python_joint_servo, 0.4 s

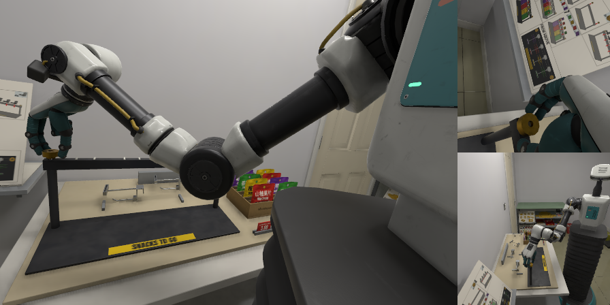R joints 39 7 86 2 -88 5, 608 -296 1064, 0 -2 -100, 99 -13 0, 33, tips 16 23 124, 24 71 125, 6 71 125, -9 40 63, -21 39 56. Torso joints 454. Base. Camera 205 145 1230, 2 -97 -24, -99 -5 14
arm.servo_j([0.677, 0.128, 1.499, 0.037, -1.535, 0.084])
arm.gripper.move(0.033)
arm.move_thumb(0.016, 0.023, 0.124)
arm.move_index(0.024, 0.071, 0.125)
arm.move_middle(0.006, 0.071, 0.125)
arm.move_ring(-0.009, 0.040, 0.063)
arm.move_little(-0.021, 0.039, 0.056)
torso.move(0.454)
base.move(0.000, 0.000, 0.000)

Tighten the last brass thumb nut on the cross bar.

arm.servo_j([0.821, 0.316, 1.284, 0.734, -1.657, -0.734])
arm.gripper.move(0.029)
arm.move_thumb(0.015, 0.026, 0.125)
arm.move_index(0.024, 0.072, 0.126)
arm.move_middle(0.006, 0.066, 0.125)
arm.move_ring(-0.009, 0.040, 0.067)
arm.move_little(-0.021, 0.039, 0.059)
